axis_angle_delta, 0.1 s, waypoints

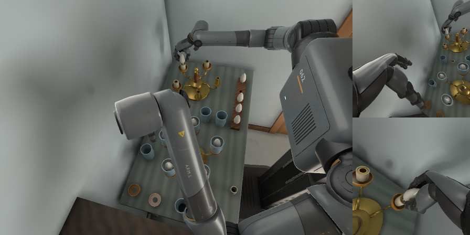R 505 -585 176, -1 -1 -100, 98 -19 -1, 25, tips 16 26 123, 26 70 124, 6 66 123, -13 40 61. L 559 48 524, 0 -1 -100, -62 78 -1, 96, tips 17 13 122, 29 -106 123, 6 -107 125, -13 -40 67. Base. Camera 394 319 1018, 12 -51 -86, -99 -9 -8

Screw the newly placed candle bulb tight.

right position: 0.2 0.0 0.0; rotation: 0.00 -0.02 -1.00 24.5; gripper: 1.1; thumb: 0.2 1.2 -0.3; index: -0.1 -0.9 -0.2; middle: 0.0 -0.3 -0.1; ring: 0.0 0.0 -0.3
left position: 0.0 0.1 0.0; rotation: -0.07 -0.41 -0.91 0.7; thumb: 0.0 0.0 0.0; ring: 0.0 0.0 0.0
base: 0.0 0.0 0.0
